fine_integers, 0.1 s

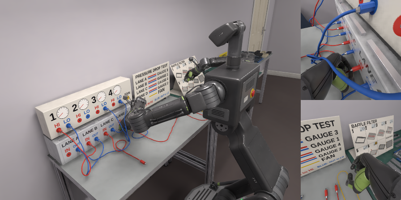R 492 -304 188, 35 47 -81, 71 -69 -9, 4, tips 17 33 107, 18 61 108, 6 43 74, -10 40 66, -22 39 59. L 578 272 31, 47 -22 -85, 1 -97 26, 0, tips 17 -39 106, 19 -55 108, 7 -45 64, -10 -42 57, -22 -42 52. Base. Camera -334 972 738, 63 -66 -42, -74 -66 -6
49163,-30396,18847,-25242,-10256,-7458,435,1742,3286,10672,1805,6142,10839,617,4299,7437,-970,3989,6582,-2151,3900,5928,57831,27166,3114,28035,1111,7054,0,1743,-3906,10554,1883,-5512,10829,653,-4483,6404,-1017,-4240,5701,-2176,-4164,5177,0,0,0

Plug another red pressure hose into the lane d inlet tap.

49141,-30410,18856,-25233,-10250,-7464,443,1730,3275,10675,1797,6134,10839,613,4310,7460,-975,3992,6580,-2136,3899,5913,57657,27136,3136,28048,1091,7043,760,1743,-2906,10754,1783,-6412,10729,653,-4483,7204,-1017,-4140,6301,-2076,-3964,5877,-9,0,1
